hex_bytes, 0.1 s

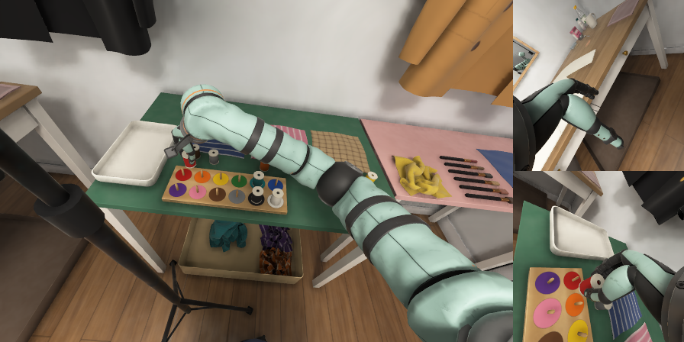R -136 384 366, 1 100 -1, -66 1 75, 22, tips 13 20 104, 18 54 106, 3 55 105. L -590 320 -1, 0 100 0, 90 0 -44, 81, tips 13 10 103, 18 -89 104, 3 -89 105. Base. Head -20 32. Camera 486, 8 75 65, 99 -11 0

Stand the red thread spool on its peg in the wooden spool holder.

84985481F800800800EAC800800800800800800800800800800800800800800800000800800800800800800800800800800800800800800
